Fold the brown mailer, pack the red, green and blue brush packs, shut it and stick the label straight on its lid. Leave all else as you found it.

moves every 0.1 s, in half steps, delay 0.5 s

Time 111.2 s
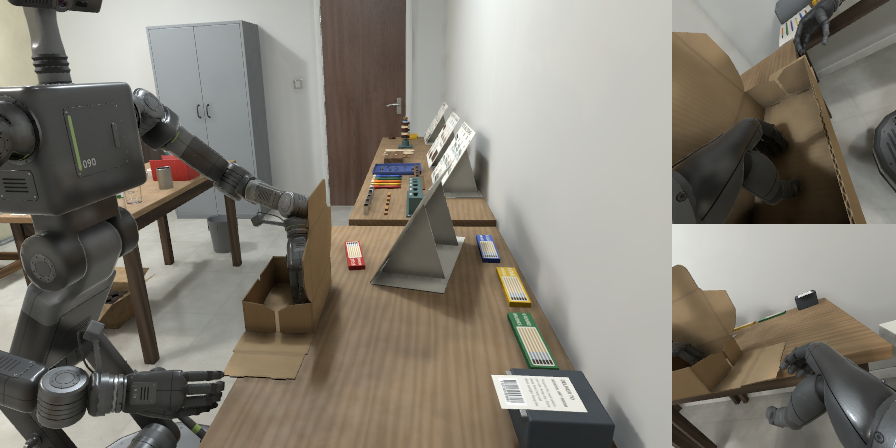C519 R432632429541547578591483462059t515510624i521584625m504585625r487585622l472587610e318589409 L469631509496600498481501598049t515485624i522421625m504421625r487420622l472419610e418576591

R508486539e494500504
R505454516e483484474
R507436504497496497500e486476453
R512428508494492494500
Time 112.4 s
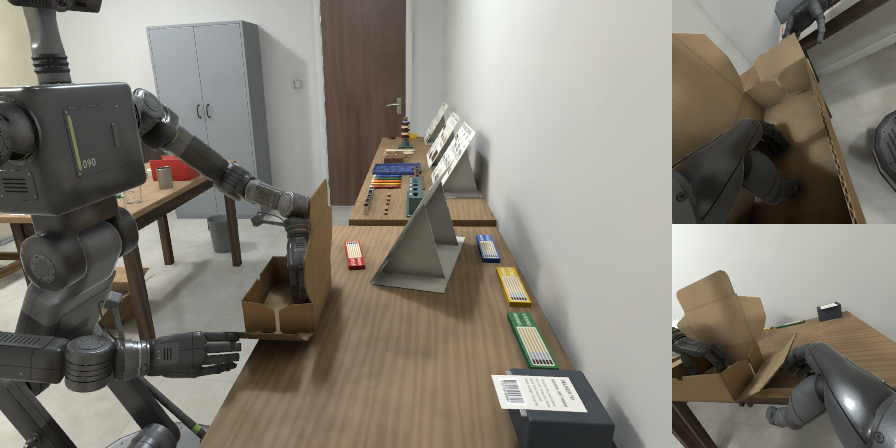C519 R438621442537551577592469476059t515510624i521584625m504585625r487585622l472587610e322588405 L469631509496600498481501598049t515485624i522421625m504421625r487420622l472419610e418576591

R567470526438434438500 Lm499491502
R561470531443438441500
R554476535462448454500i500502500
R544482540483460469500
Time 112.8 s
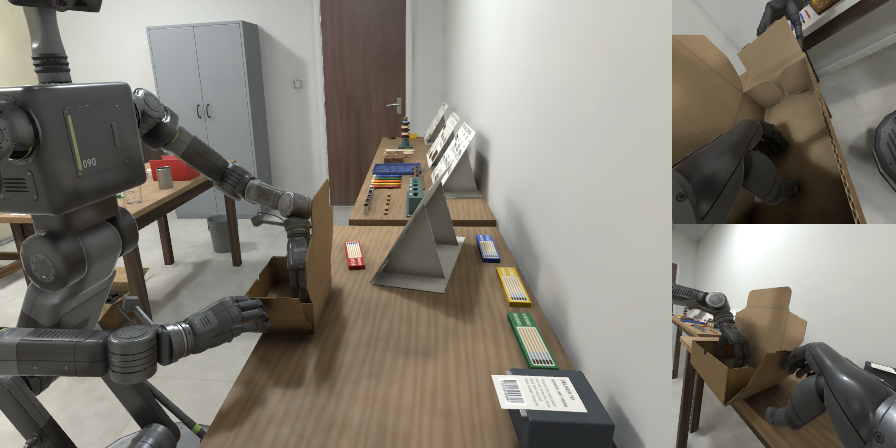C519 R450615446530566569571436531059t515510624i521583625m504585625r487585622l472587610e342591405 L469631509496600498481501598050t515486624i522421625m504421625r487420622l472419610e418576591

R528490549492478480500i499500500
R515496557492494485500i500499500 Lm499490502
R507504555492502493500
R504510546489504501500i500501500
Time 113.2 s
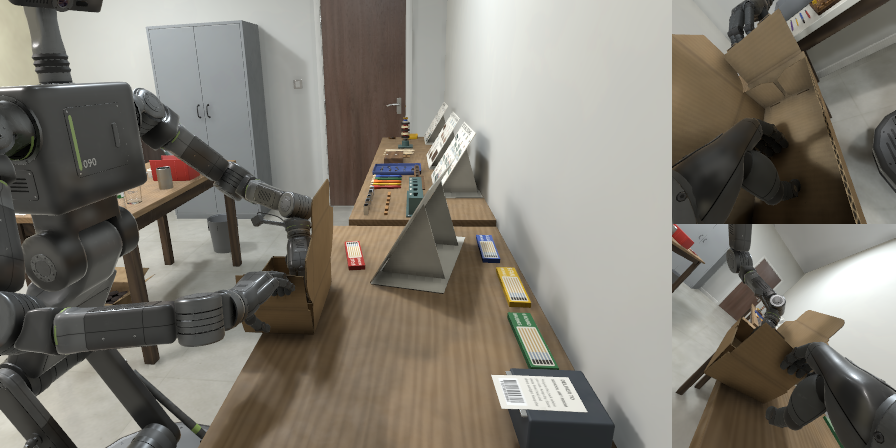C519 R464609452533578552514441579060t515510624i522585625m504584625r487585622l472587610e369586404 L469631508496600498481501598050t515486624i522421625m504421625r487420622l472419610e418576591

R505516537489506503500e503500503
R505520531487506502500t500499500i500506500e503500503
R504528533485502506500i500506500e510500509 Lm500490502
R502530539485500508500i500505500
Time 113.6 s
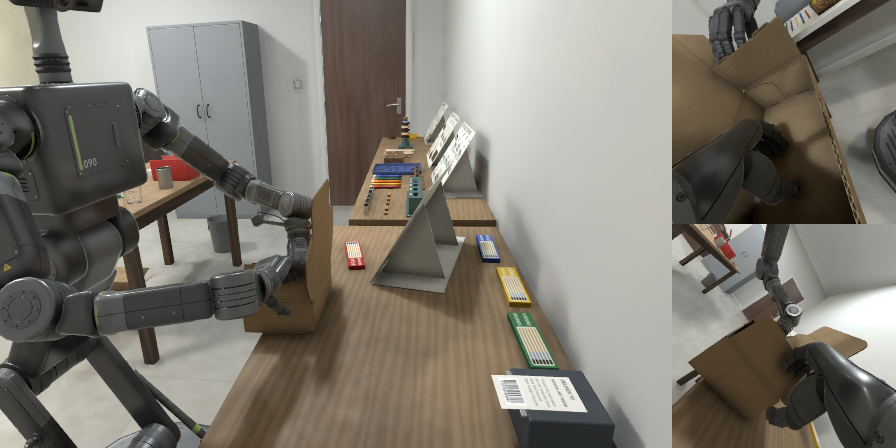C519 R469607462537577551495447584059t515510624i521582625m504584625r487585622l472587610e380584409 L469631509496600498481501598050t515486624i522421625m504421625r487420622l472419610e418576591

R502522526i500504500
R501508509496500501500i500502500
hold
Ri501499500
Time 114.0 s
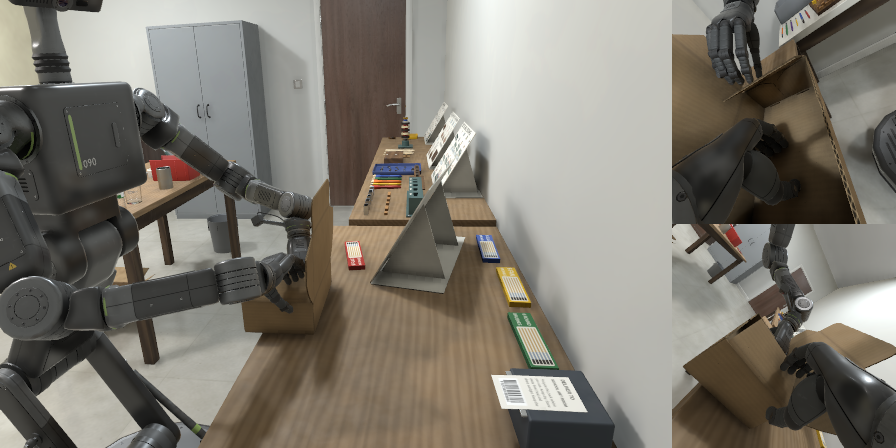C519 R470611469538582543499454589059t515509624i521583625m504584625r487585622l472587610e381584410 L469631509496600498481501598050t515486624i522421625m504421625r487420622l472419610e418576591

hold
R500504500t500499500m500501500r500501500l501501500 L498516499501502503500
R501518504491502501500
R499532508482506503500t500502500i500496500m500498500r500498500l500498500
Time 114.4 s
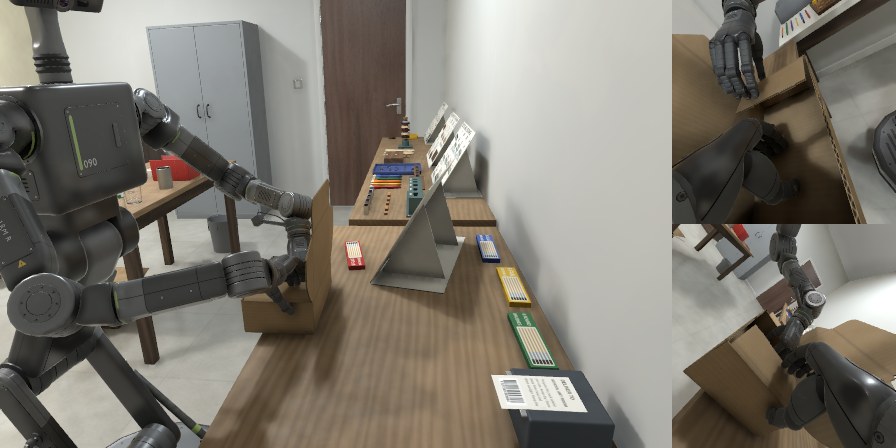C519 R470615474535586538499460592062t515509624i520588625m504584625r487585622l472587610e383585412 L469631509496600498481501598049t515485624i522421625m504420625r487420622l472419610e418576591

R499534508478508503500t500505500i500497500m500499500
R499530504478508503500t501516499i500492500m500496499r500495500l500495500 Lt499501501
R499522502480506504500t501509500i500497501m500499500 Lm499490503
R499518502482506505500i500497500m500498500r500496500l500496500
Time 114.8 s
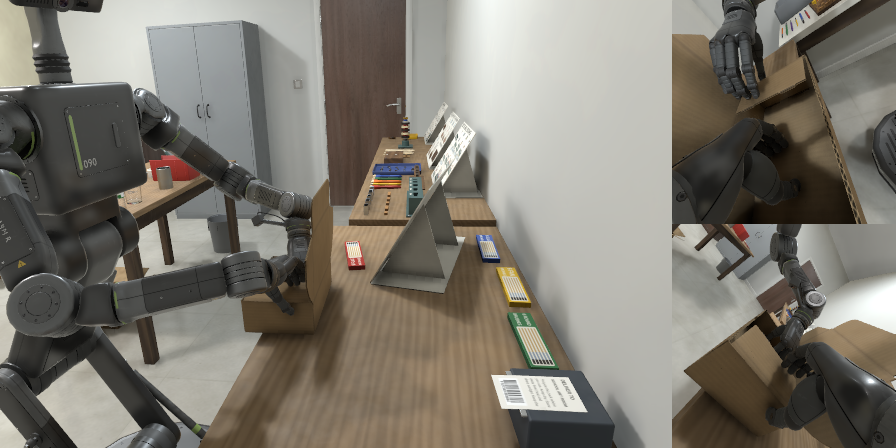C519 R470615474535586537500460592063t515508624i521588625m504585625r487585622l472588609e383585412 L469631509496600498482501598049t515485624i522421625m504421625r487420622l472419610e418576591

R499518502482506503500i500497500r500497500 L497516501
R500514500482506503500t502506500i500496500m500497500r500496500l500497500
R499510497482506503500t502506499i500496500m500497500 Lt499500500
R499508497482506503500t502506499i500496500m500497500r500497500l500497500
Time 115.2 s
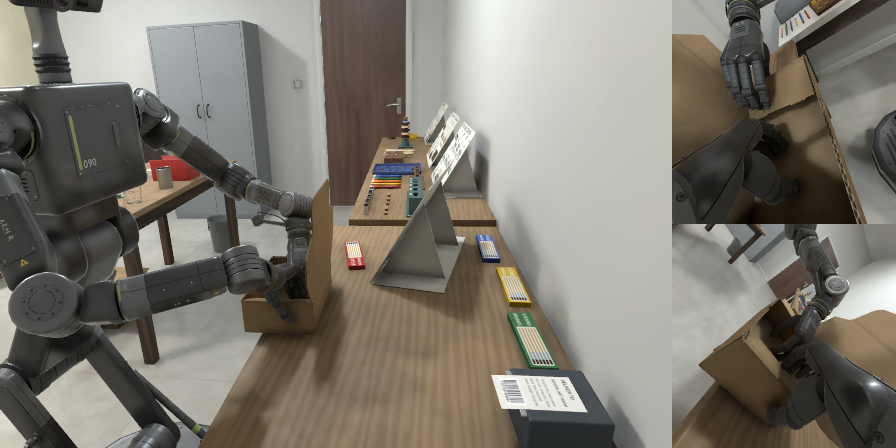C519 R469622474535591521506475597055t514513624i521583625m504582625r487582622l473583610e383585413 L469631509496600498482501598050t515486625i522421625m504420625r487420622l472419610e418576591

R499510496484506503500t501506500i500496500m500497500r500497500l500497500
R499508496487504502500t501505500i500496500m500497500r500497500l500497500 Lt499500499
R499512489491502503500i500496500m500497500r500497500l500497500
R499516485494502504500t500505500i500495500m500497500r500497500l500497500
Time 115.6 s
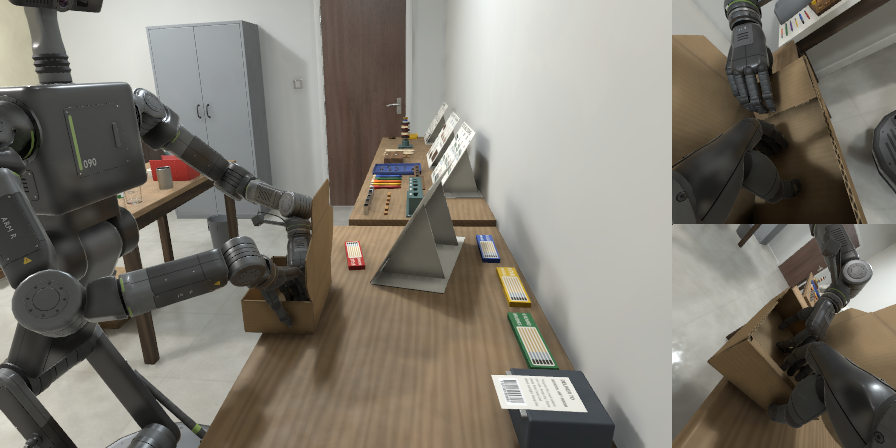C519 R469625474534594508510488599050t514516624i521581625m504580625r487578622l472579610e384584412 L469631508496600498482501598050t515486625i522421625m504420626r487420622l472419610e418576590

R501512485497502503500t500505499m500497500r500497500l500497500 Lm500492502
R501506492t500504499i501496500m500497500r500497500l500497500 Lt498500500
Rt500504500i501496500m500497500r500497500l500497500
R501500496t500503500m500497500
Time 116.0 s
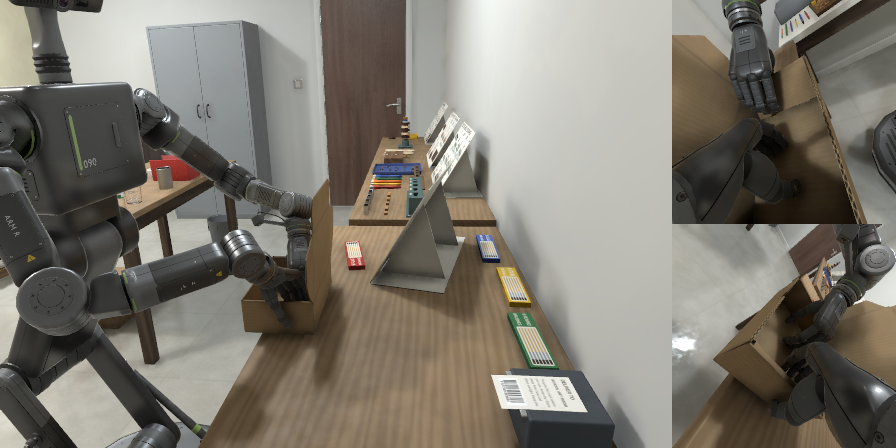C519 R468626473532595496514499599042t515520624i520577625m504576625r487574622l472576610e385583413 L469631508496600498482501598050t515486625i522421625m504420626r487420622l472419610e418576591

Rt500503500i500496500m500497500r500498500l500498500
Rt500504499i500495499m500496499r500497500l500497500
Rt500505499i500494499m500496499r500497500 L501500498500500500500m500492501
Rt500506499i500494499m500496499r500497500l500497500
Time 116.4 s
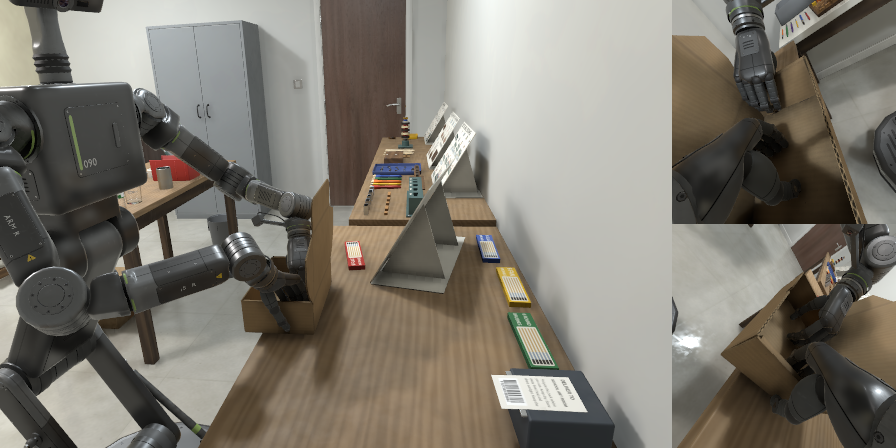C519 R468628471530595494515501599033t516526623i521574625m504573625r487570622l472572610e386583412 L469631508496600497482502598050t515486624i522421625m504420626r487420622l472419610e418576591

Rt500508498i500494499 Lt500500501m500495501
Rt500509498i500494499m500497500r500498499 Lt501500500m500499500
Rt501511497i500493499m500496500r500498499 Lm500500501
Rt501512497m500496499 Lt501499500m500497500
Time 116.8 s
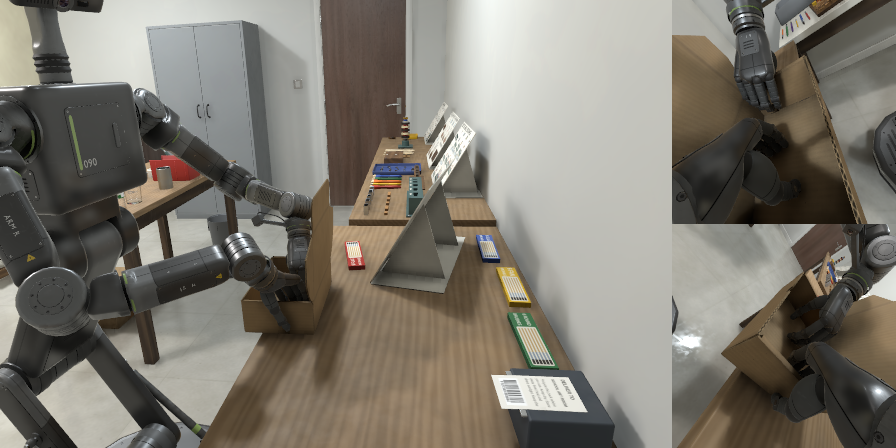C519 R468628471530595494515501599027t516529623i521571625m504570625r487568622l472569610e385583412 L469631509496600497482502598050t515486624i522421625m504420626r487420622l472419610e418576591

Rt501513496i499492498m500495498l500499500 L497508501502500501500t501492499i499504500m500502499
Rt501515496i499491498m500495499 L497516503505502504500t502484498i499508499m500505498
R499498497t501516495m500495499l500498499 L495518503t502480497i499510499m500507499
R499498497502498501500t501517495i500491498m500495499 Lt501484498i500505500
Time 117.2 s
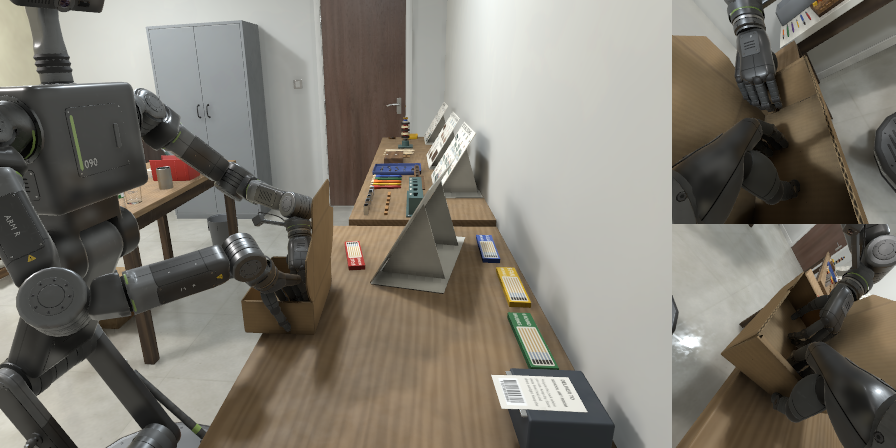C519 R468628470530595494515501599025t516529623i521570625m504569625r487566622l472567610e385583412 L469631508496600497481502598053t514486624i522421625m504415626r487420622l472419610e418576591

R499498496503498499500t502518494i500489497m500494498r500498500 Lt500497500i500499501m500508501
R499498496t502518494i500488497m500493498 Lt499513502i501494501m500508501r500503500l500503500
R499498496503500499500t502519494i500487497r500497499 Lt499517502i501488501m500505502r500499500l500499500
R500500494t502520493m501492498r501496499 L495516509t499518502i501488500m500505501r500499500
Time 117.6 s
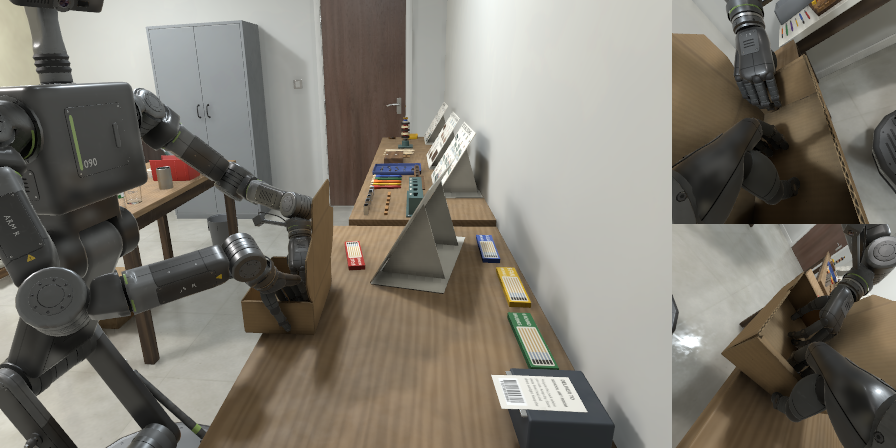C519 R468628470530595494515501599023t516530623i521569625m504568625r487565621l472566610e385583412 L469631508495600498482501598044t515480624i521427625m504414624r487420622l472419610e419576590

R500500494502500501500t502521492i499486496m501491497l500499500 Lt499518501i500495500m500506501
Rt502522492i499484496m500490497 Lt499516501i499500500
L494518511506500502500t499515501i499502500m500506501
Rt502523491i500483496m500489497 Lt499512501i500502500m500507501
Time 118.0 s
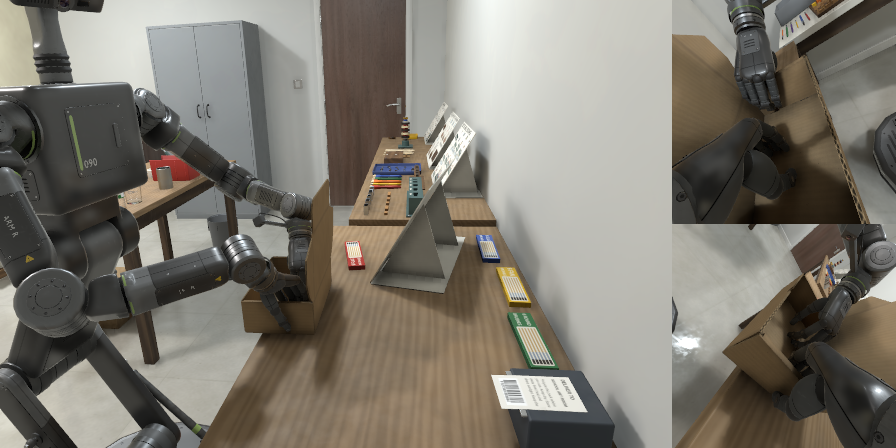C519 R468628470531595496513500599022t516532623i521569625m504568625r487566622l472565609e385583412 L469631507496600497482502598036t516473623i521427625m504417625r487422622l472420610e418577590

R499498497t502524490i500484495m501490497r500496499l500499500
Rt502525490i499484495m501490497r500496499l500498501 Lt499507500m501507500
R499498502r500496499 Lt499504500m501507500
Rt502521491i499487496m500492497r500496499l501498500 Lt499500500
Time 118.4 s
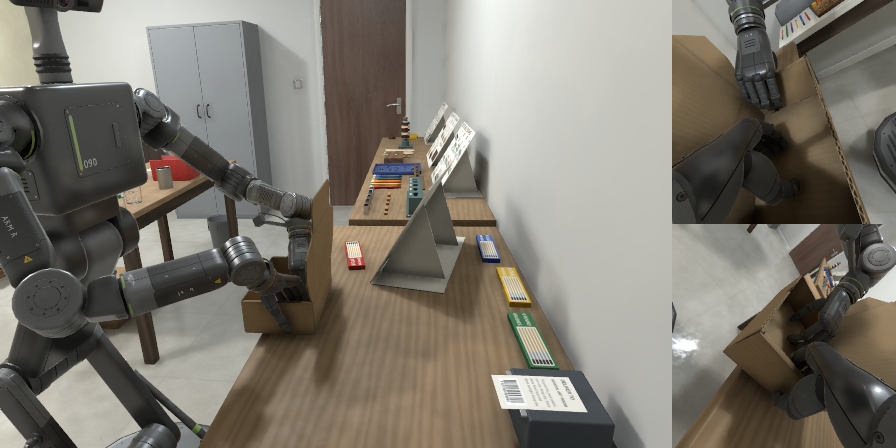C519 R468628470531595498513498599019t516533623i521568625m504567625r488565622l472564609e385583411 L469631507496600497482502598052t516485624i521419625m504418625r487420622l472418610e419576590

R501496503504498499500t501515493i500491497r500498500 Lt499497500
R502496501509498499500t502519491i500489496m500493497r500497499 Lt499495500
R500496500509498499500t502523488i500487495m500492497 Lt499493500m500503501
R500496500509498499500t502524488r500496499l500498500 Lt499492500
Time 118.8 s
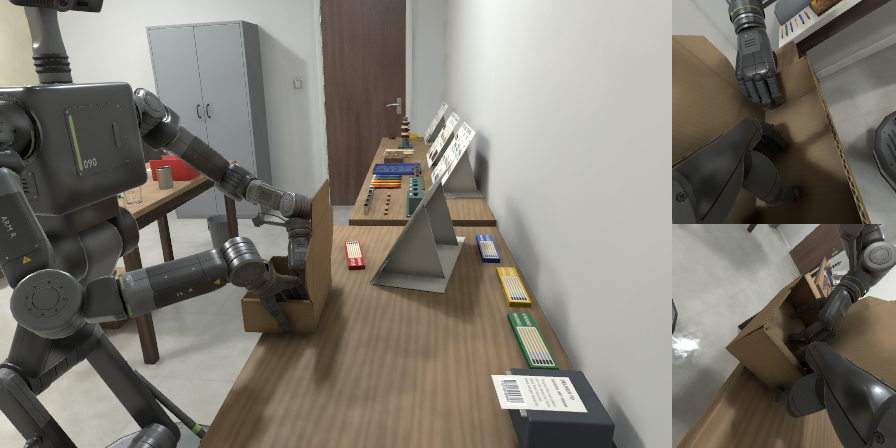C519 R468629469531595497513499599004t516542621i521560624m505561624r488562621l472562609e384583411 L470631508496600498482501598058t515495625i521421625m504422625r487420622l472418610e419576590

R500496500509498499500t503526486i499484494m500489496 Lt499490499m500502501
R500494500509498497500t503527486i499483494 Lt500489499
R501494498509498497500r501495498l500497499 Lt500489499
R501496498509498499500t503528485
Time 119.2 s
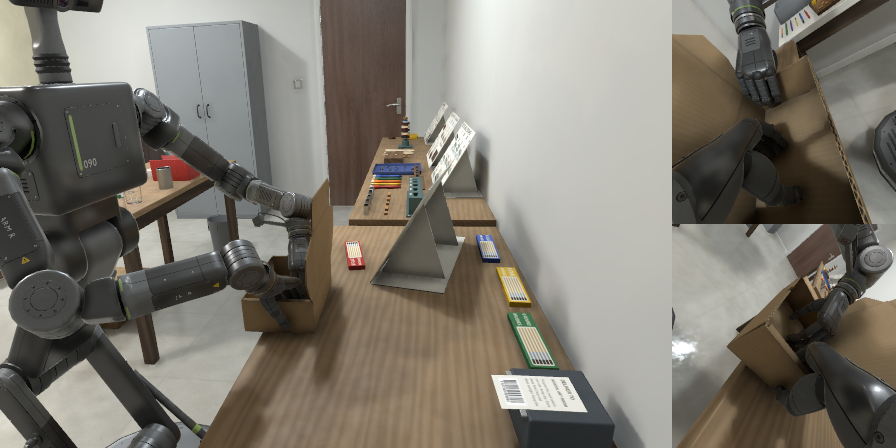C519 R468629469531595501512495599004t516541622i521560624m504560624r488561621l473561609e384583411 L470631508496600498482501598058t515494625i521421625m504422625r487420622l472418610e419576590

Lt500493500
Lm499502501
hold
Lt501495500
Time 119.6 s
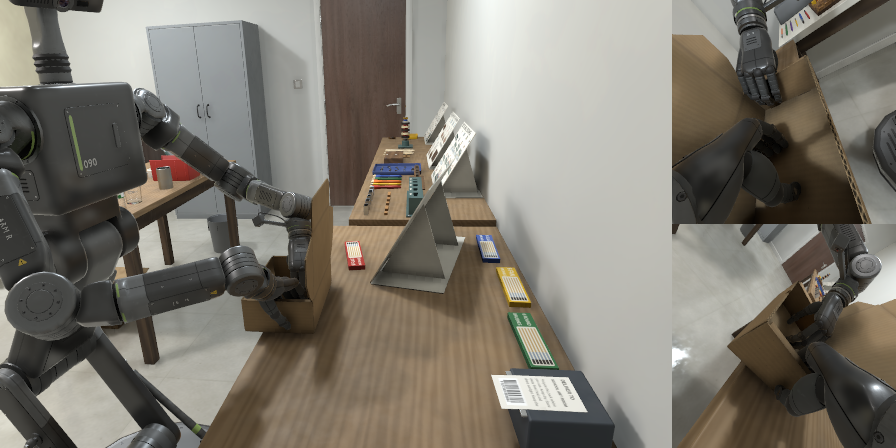C519 R467629469532594508510488599003t516541622i521559624m504559625r487560621l472561610e383584411 L469631508496600498482501598052t514488624i521421625m504422625r487420622l472418610e419576590

Lm500502501
hold
R500492500
R498492499
hold
Rt502527486m501489495l501497499 Lt502496500
hold
Lt502496501m499502502
R499494504493504489500t501520491i499488495m501491496r500496499l501498500
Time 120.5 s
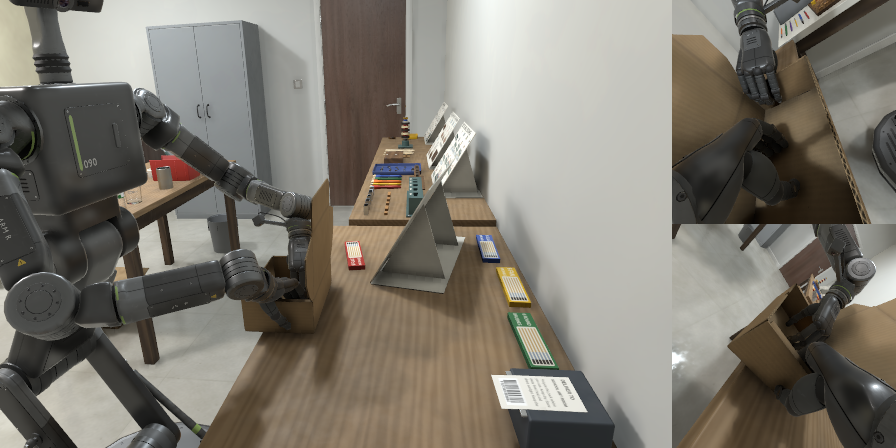C519 R467628469532594511509486599003t516541622i521559625m503559625r488560621l472561609e382584410 L469631508496600498482501598049t514485624i521421625m504421625r487420622l472418610e419576590

R495496509483506475500t500515494i499491496m501493496r500497499
R492500510487504464500t499511496i499493498m500494497 Lm499501501
R492504506496500461500t499509497i499496499m500496498l500499500
R493508502500498462500t499508497i500498499r500499500l499500500 Lt502497500
R493512502501496465500t499508497i500499499m500498499 Lm500500501
R496516501499498477500t499507498 Lt503497499
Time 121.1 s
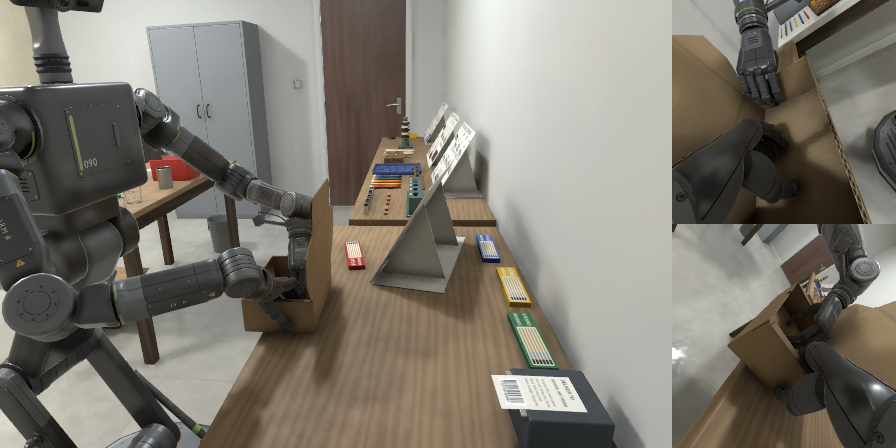C519 R468628469537593506509490599004t516540622i521559625m504559625r488560621l473561609e382584410 L470631508496600498482501598049t515485625i521421625m504421625r487420622l472418610e419576590

R496520501499498491500l500499500
R496526501m500498499 Lt503498499
R496528499t498508498i500498500m500499500
R496530499t500504499i500499500m500501500 Lt502499500
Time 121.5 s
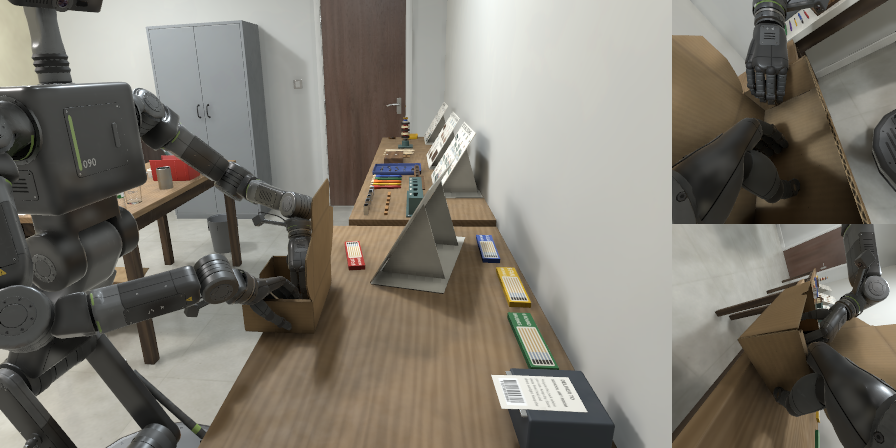C519 R467628470561580503507491599005t516538623i521558624m504558625r488559621l473560609e373588408 L469631508496600499482501598049t514485625i521421625m504421625r487420622l472418610e419576590

Rt501500500i500501500l500501500 Lt502500500
Rt501500500r500501500
Lt501501501m501501501
Rl500501500
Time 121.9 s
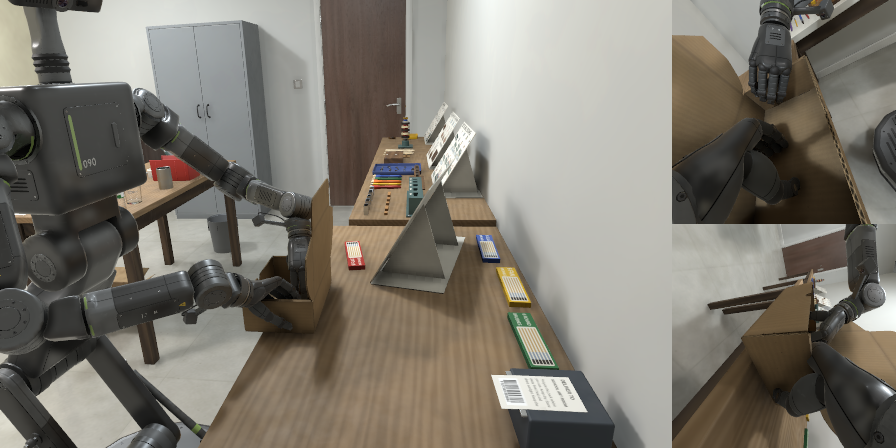C519 R468628470565576503507490599006t516536624i521558624m504557624r488558621l472559609e370589408 L469631508496600498482501598048t516484624i521421625m504421625r487420622l472418610e419576590

R495526496i500499500
R495526496497498495500i500498500 Lt501502500
Rt502503499 Lt500503500
hold
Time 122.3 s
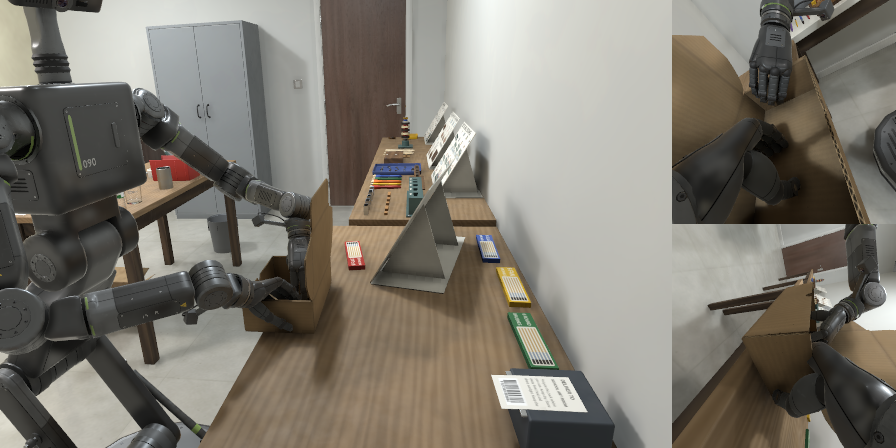C519 R468629470565576503507490599009t515534624i521558624m504558624r488559621l473560609e370589408 L469631508496600498482501598048t516484624i521421625m504421625r487420622l472418610e418576590

Rt502504499 Lt500503501
Lt500504501i500499500m500500502
R497514497t502504499 L496494505t500510500i500494500m500494501r500495500l500496500
R498496499t500501499i500503501m500501501r500500501l500499500 L496464505t500512500m500493501
R498490499t499500500i500504501m500497501r500497501l500495500 L496430501t499506500i500496500m501493500l500496500
Rt498499500r500496500 L493412502t499500500m500498499
R494498498t499498501m500496501r500495500l500494500 L489410501m500501499r500499500
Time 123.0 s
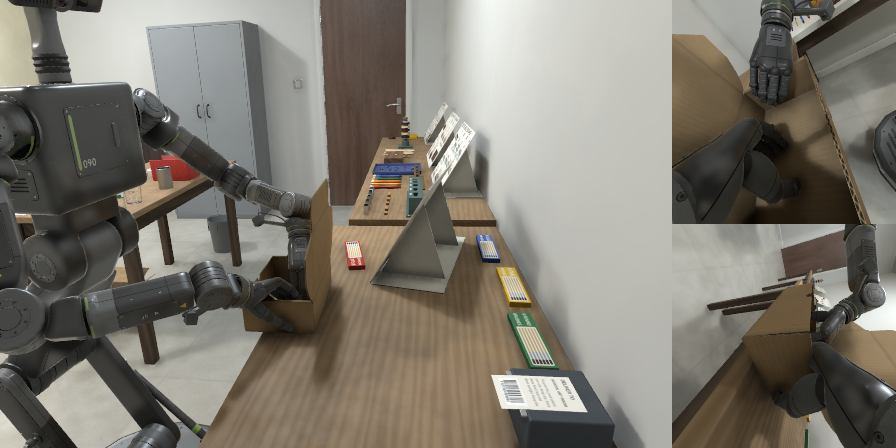C519 R468629470565576504507490599009t516534624i521557624m504558624r488559621l473561609e370589408 L469631508496600498482501598048t516484624i521421625m504421625r487420622l472418610e419576590

R496498499m500495500r500495500l500500499 L489410503t500498500
Ri500501500m500494500r500495500l500501500 L491426535500486500500
Rt500506499i500499500m500499499r500498499l500499500 L494452582500464500500
R508498494t500511497i500497499l500500501 L499470613501450498500
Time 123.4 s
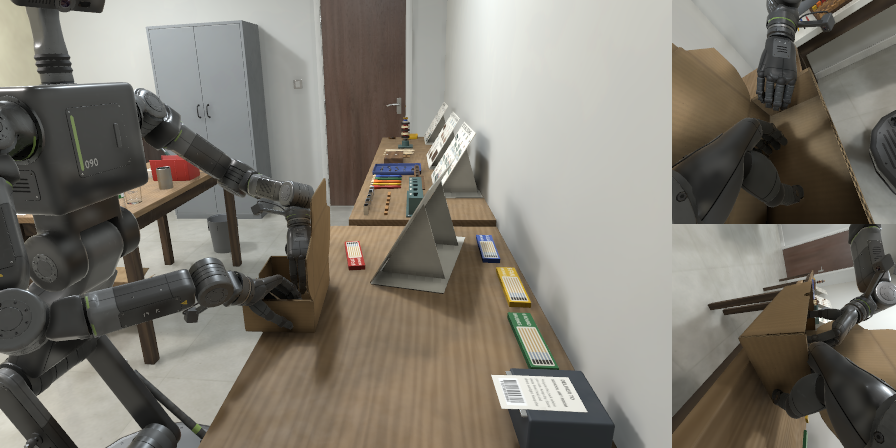C519 R468627470566575503506491599010t516534624i521560625m504558625r488558622l472558610e370589408 L469621509495600500482500598064t515494625i521415625m504414626r487415622l472413610e420574592

R525496487t501515496i500495499m500499498l500499500 L506476624501448498500
R538496481t501512496r500497499l500499499 L514478625501448498500
R538498479i500497499m500495498l500497499 L525482624503446499500
R538498479t500509497i500496499m501494497l500499500 L536488621503446499500
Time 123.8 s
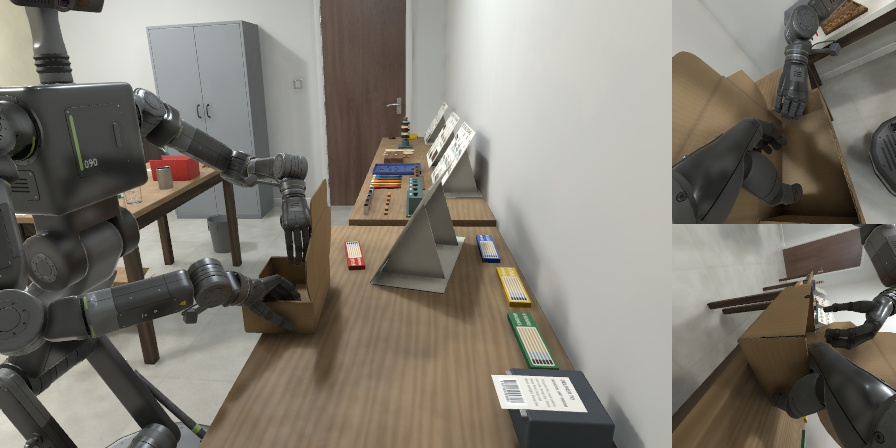C519 R468627470566575503505491599012t515530625i521561625m504553626r487553622l472557609e369589407 L467605514495600499475500597061t515492625i521415625m504415625r487415622l472412610e421568598

R538498479r501496499 L547494614501446498500
R539500477t499510497l501499500 L562502607501446498500
R537500478m500495498 L574510594503448497500
R526498485l500499500 L585522574503450497500
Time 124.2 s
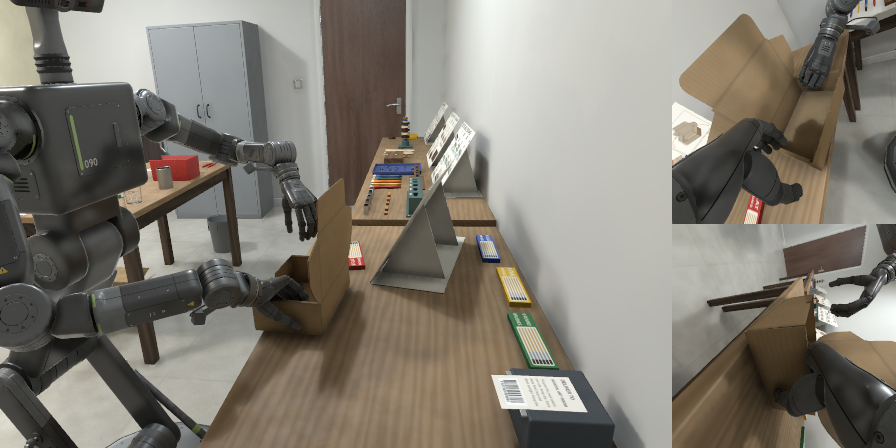C519 R474627467566575503505491599006t516536624i521558624m504555626r487554622l472556609e373587407 L469600541498600498440500580061t515492625i521415625m504415625r487415622l472412610e408556618

R511498493 L591532551501452496500
L588548527503454499500
L578560507503458499500
L557568493503462497500
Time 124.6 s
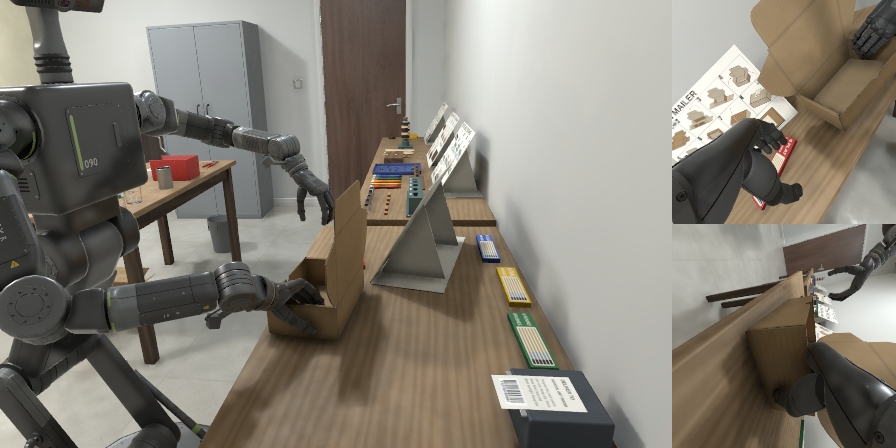C519 R482627463566575503505491599005t516535624i521557624m504554625r488553622l473555609e379584408 L481600565499600498413501550061t515492625i521415625m504415625r487415622l472412610e400543627

L533572490503464497500
R498498499 L514552490503476497500
L502522492
L499504496501498498500
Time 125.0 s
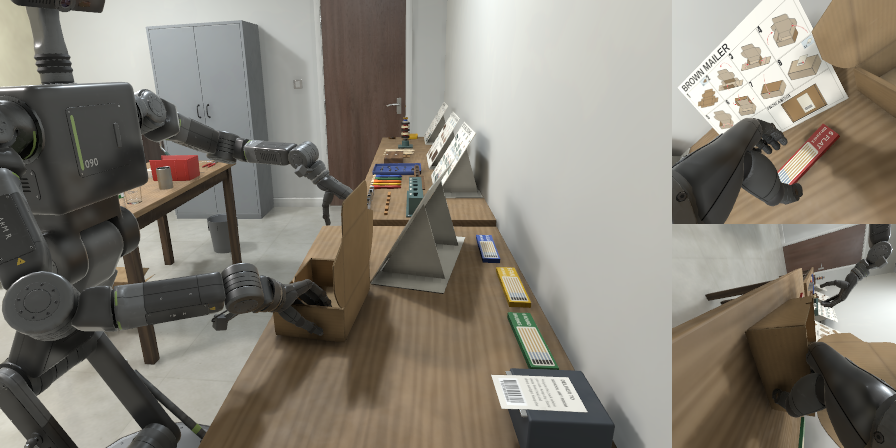C519 R484627462566575503505491599005t516535624i521557624m504554625r488553622l472554609e382583409 L500608575501600498401501517061t515492625i521415625m504415625r487415622l472412610e405554620

hold
Rt498510497l501499499
hold
L497496497
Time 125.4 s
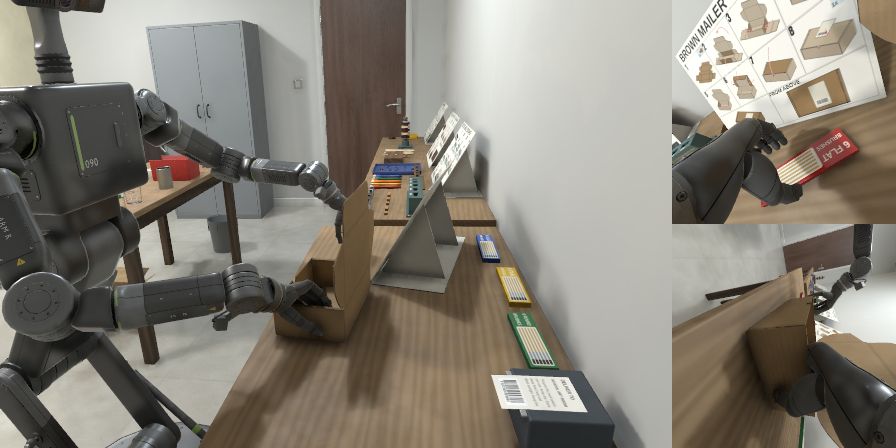C519 R485627462566575503506491599005t516535624i521557624m504554625r488553622l472554609e382583409 L507620574503600500400503496061t515492625i521415625m504415625r487415622l472412610e410567609

R496500499 L496494499
hold
Rl500501500
hold
hold
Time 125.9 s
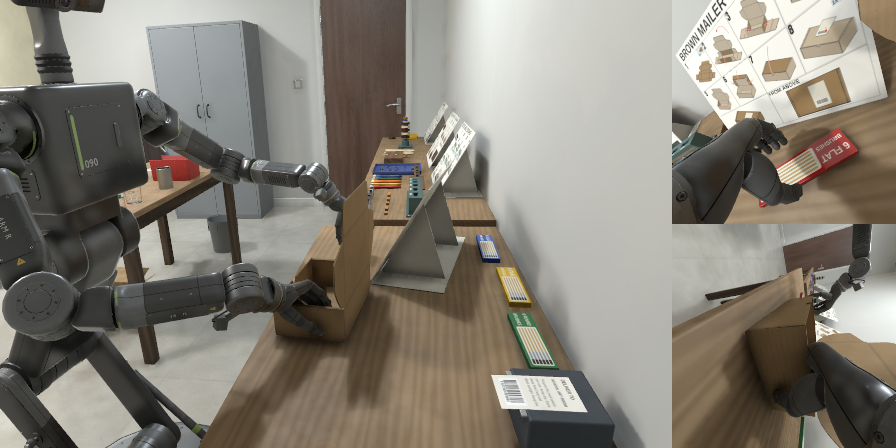C519 R485627462566575503505491599005t516535624i521556624m504554625r488553622l473554609e382583409 L507621574503600500400503495061t515492625i521415625m504415625r487415622l472412610e410567608

R497500495501494498500t498512497i499496499 L497510497
R498500493501490498500t499516495i499494498m500494497r500496498 L499524497
R500500494501490498500 L499532497
R500500494501490498500t498517494i500492497m501493497 L498530499
R500498494501490498500r501497499 L499532497
R500498494501490498500i500491497m501493497 L498528499t500498500i500503500m500503500r500503500l500501500
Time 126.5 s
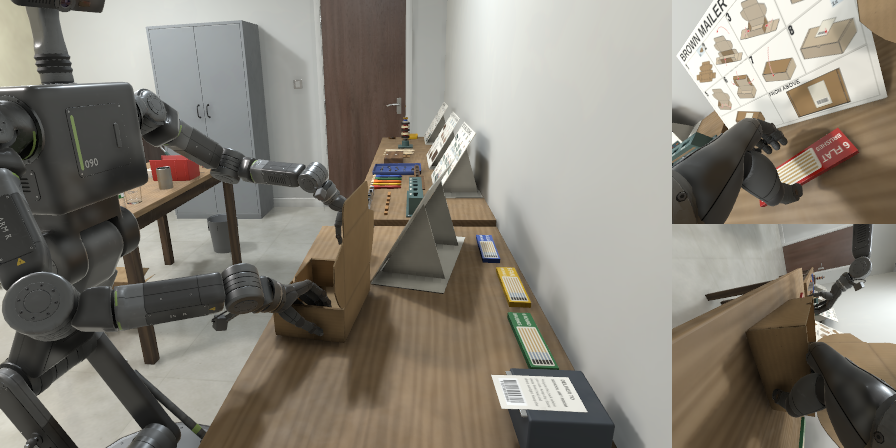C519 R484627462566575503506491599005t516535624i521556624m504554625r488553622l473555609e382583409 L507621574503600500400503495061t515492625i521415625m504415625r487415622l472412610e410567608

R501498496501488498500 L499516497t500492500i500508500m500508500r500508500l500507500
R499498496499490497500 Lt500489500i500512500m500512500r500512500l500510499
R499498497499494497500 Lt500489500i500510500m500510500r500510500l500509499
L498498499t500496500i500505500m500505500l500503499
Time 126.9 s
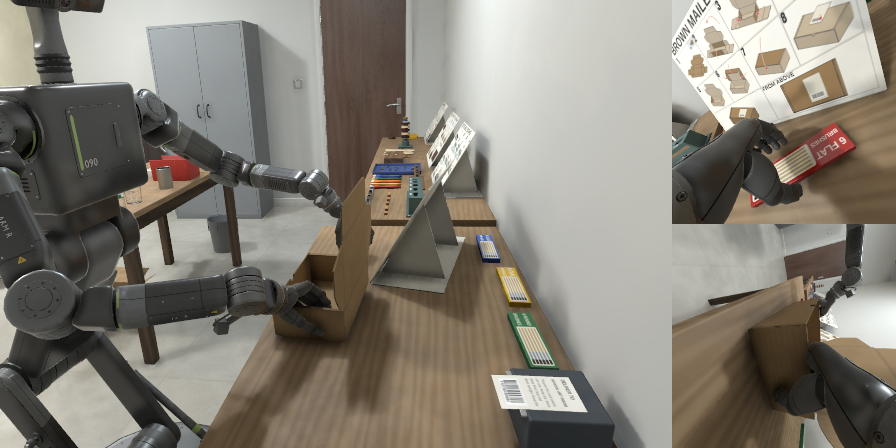C519 R484627461565575508499491600004t516536624i520557625m504554625r487552621l473555609e383582409 L507627574503600500400503495061t515492625i521415625m504415625r487415622l472412610e410570606

Lt500497499i500501499m500500499r500501500l500505500
Lt500489498i500504499m500501499r500502499
Lt501481497i500508499m500503499
Lt501481497i499509499m500504499
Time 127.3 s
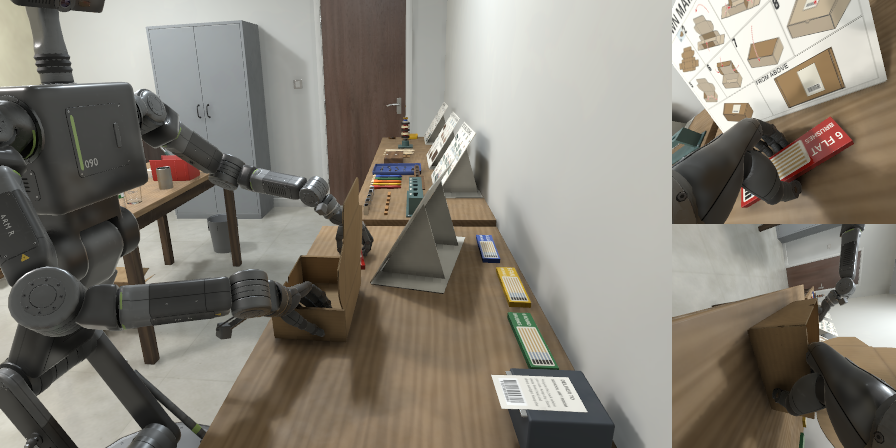C519 R485627461565575513491491599004t516536624i521556625m504554626r488552622l473555609e385581409 L507631574503600500400503495048t515486625i521423625m504423625r487422622l473420610e410571605

Lt501480496i499511498m500506499l500502500
Lt500481496i500512498m500507499l500503500
Li500512498
hold
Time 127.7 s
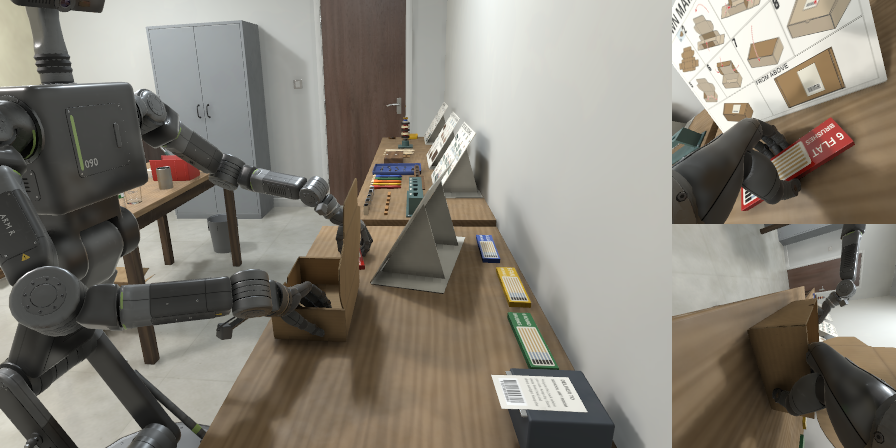C519 R485627461565575513490491599004t516536624i521556625m504554626r488552622l473555609e385581409 L507631574503600500400503495045t515485624i521425625m504425625r487426622l473426609e410571605

Rt498512496i500494498m500495498r500498499 L498494499r501502500
Rt499504499i500498499m500498499r500499500 L498478499
Rt500499500i500501500m500501500r500501500 L497454497
Rt500499500i500501500m500501500r500501500l500502500 L490418491500502500500e504466527
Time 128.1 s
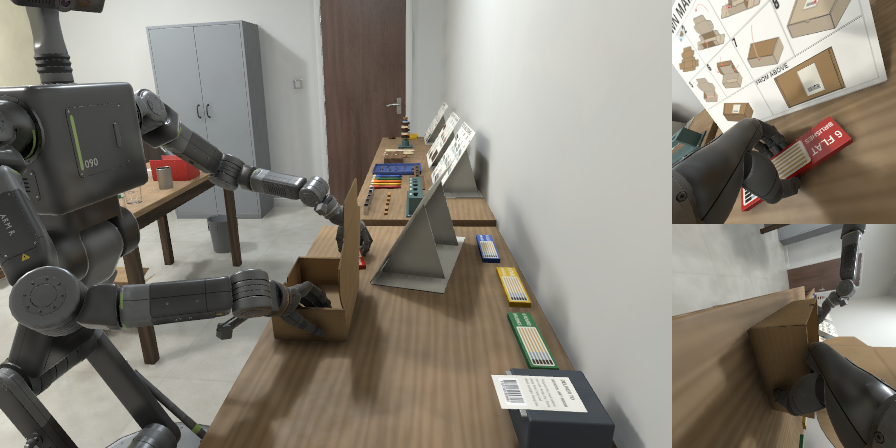C519 R485627461565575513490491599004t516536624i521556625m504554626r488552622l473555609e386581409 L507631574503600500400503495042t516483624i521426625m504426625r487426621l473430609e410571605

R499496497t500499500i500502500m500502500r500502499l500503500 L482392479500504500500e504458533
R496486499t500498500i500503500m500502500r500502500l500503500 L465390453500506500500e504466527
R494472498501500503500t499495499i500506500m500507499r500507500l500507500 L449408424499508502500
R496452501501508517500t499489499i500511500m500513499r501510499l501510500 L443434399499508502500
R497436501501516534500t499486500i500516501m500516500r501514499l500514501 L443454385500506500500
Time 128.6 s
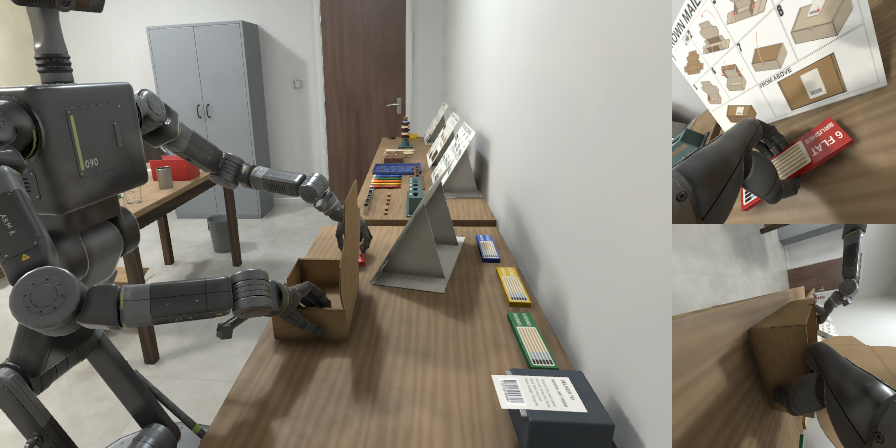C519 R485627461565575513490491599007t516534625i521557625m504555626r487553622l473555609e385581409 L507627574503600500400503495042t516483624i521426625m504426625r488426622l473430609e409570606

R499430502500520544500t499485500i500516500m500517500r500516500l499515501 L449476374500506500500
R498432499503524543500t500501500i500501500m500501500r499506501l499504500 L458486372500508500500
R487434481509544530500t500499500i500501500m500502500r499506500l500505499 L462496372501508503500
R474440458513564517500t500495500i500505500m500505500r500508500l500508499 L468500374499506502500
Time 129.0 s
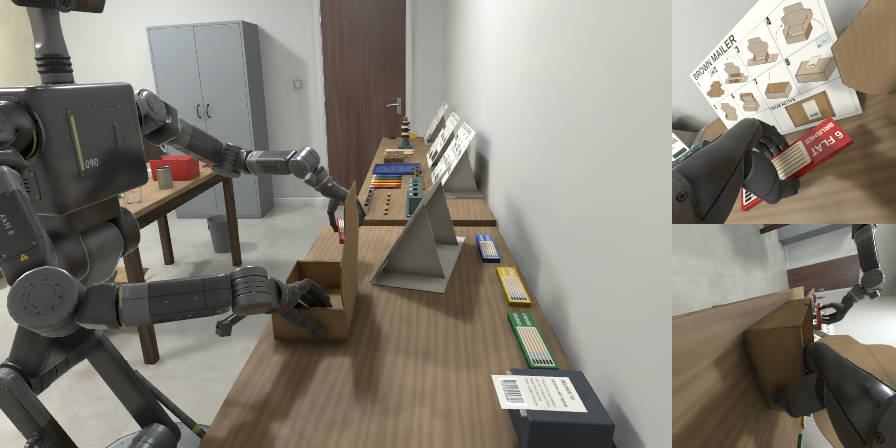C519 R484625461564576513490491599013t516532624i521561625m504558626r487557622l473559609e385581408 L500606565503600500400503499042t515483624i521426625m504426625r488426622l473430609e410563611

R469450435515576511500t500490500i500509500m500510500r500511500l500512500 L472504375500506500500
R472460424518580510500 L478508381500506500500e531524413
R479472417518582510500t500496500 L484514389500506500500e526516416
R484480415518584510500 L491518400500506500500e520514418
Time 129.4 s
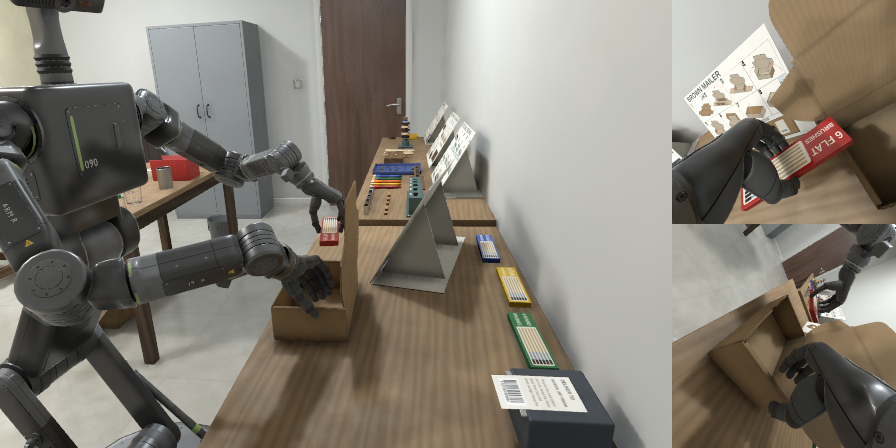C519 R484612461542590506507490599044t515518624i521577625m504576626r488573622l472575610e393573405 L490600539504600500400504504042t515483624i521426625m504426625r488426622l473430609e415570601

R491484413518582510500 L496522410e514514427
R495488412516582509500 L498522423498504499500
R500492411516580509500e489522520 L498514455
R505496415516576509500 L499502485
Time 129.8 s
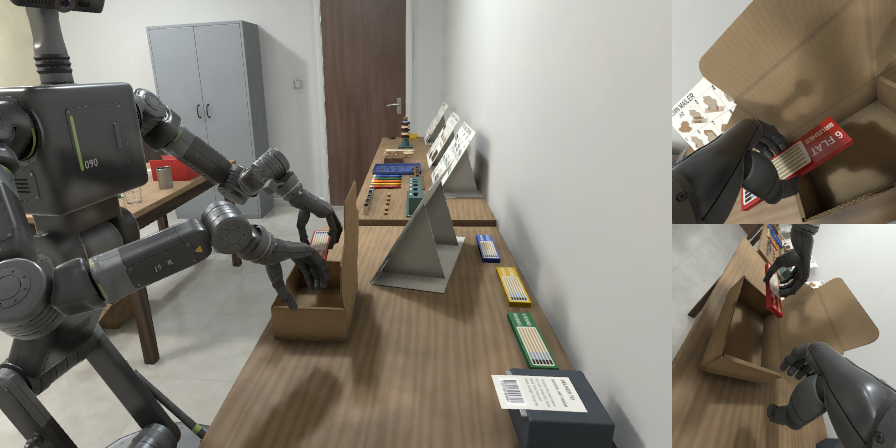C519 R478601448533594496557483580055t515512624i521582625m504582626r487583622l472586609e382574396 L484601513503600500400503509042t516483624i521426625m504426625r488426622l473430609e423578582

R512502424514570509500
R521504431512566508500
R530508440510560509500
R533508456510550508500
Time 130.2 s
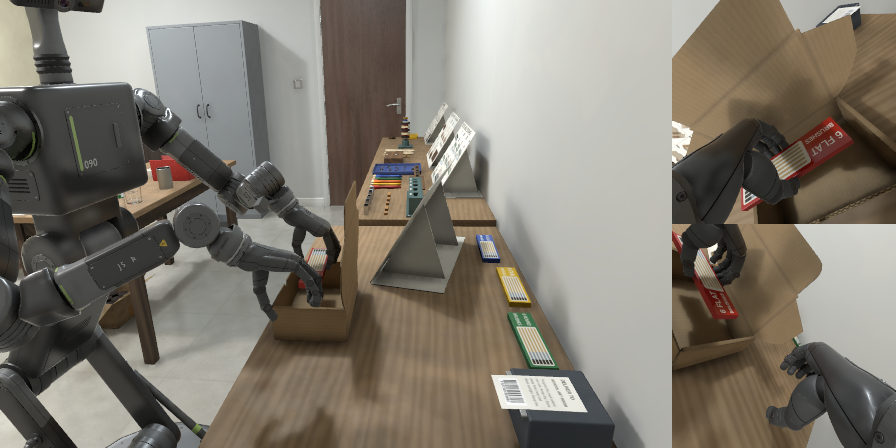C519 R476598429522597492593481531058t515510624i521583625m504583626r487584622l472586609e374577394 L483606493502600500401502512042t515483624i521426625m504426625r488426622l473430609e426580566

R522504478505532504500
R508500496501512503500 Lt499481497r500503499
hold
hold
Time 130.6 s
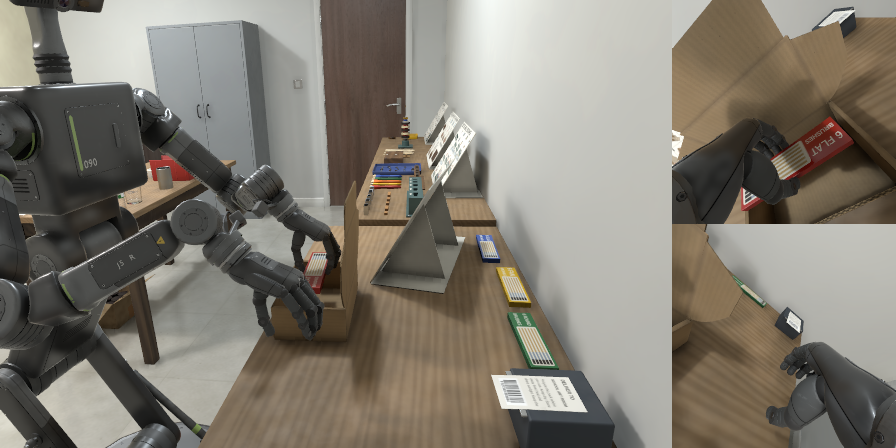C519 R478598411513599494596486478058t515510624i521583625m504583626r487584622l472586609e376580400 L483607491503600499401503512042t515483624i521426625m504426625r488426622l473430609e426580564

R497500501 L497498501
hold
R499500502 L499500504
hold
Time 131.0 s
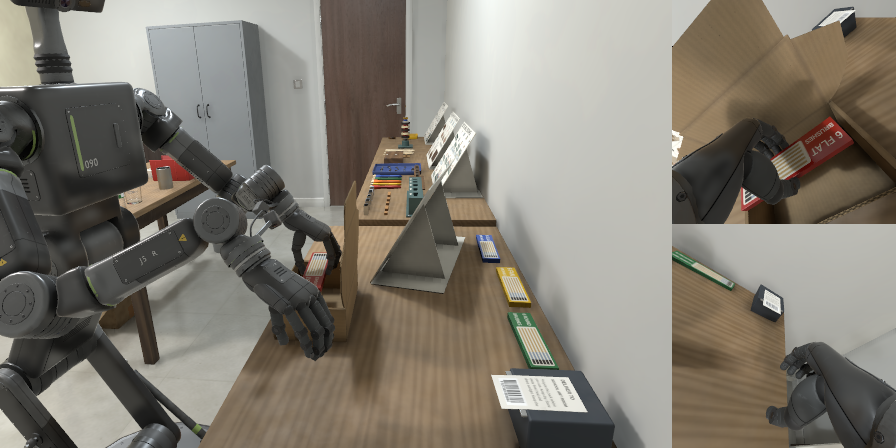C519 R482599405508600496588491454058t515510624i521583625m504583626r487584622l472586609e383579404 L483607491503600499401503512042t515483624i521426625m504426625r488426622l473430609e426580565

L499498504t500480496i500510498r500502500
hold
hold
hold
